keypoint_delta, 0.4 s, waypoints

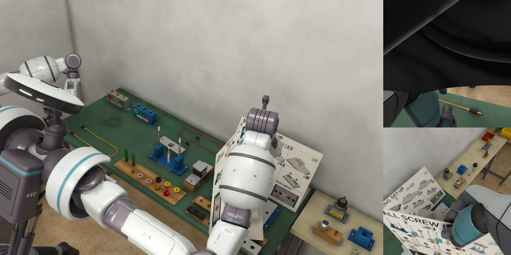R 274 866 959, -35 75 56, 86 49 -12, 0, tips 21 50 152, 29 66 153, 6 68 154. L -560 1185 1553, 2 100 1, -10 -1 99, 13, tips 24 -35 133, 26 -81 135, 8 -54 93. Base. Camera 2150, 4 63 77, 100 -6 0

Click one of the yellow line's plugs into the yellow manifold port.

R500499500500500500500500500t508542477i500472485m501483491 L498575483515501491481501506t500499500i500500499m500501500 B500500500
